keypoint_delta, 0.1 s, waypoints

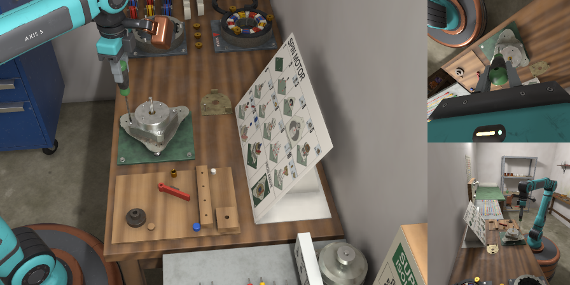R -242 753 959, 0 100 0, 23 0 97, 31. Camera 1801, -1 73 69, 100 1 0

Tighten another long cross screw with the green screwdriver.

R500500500526500511473500489
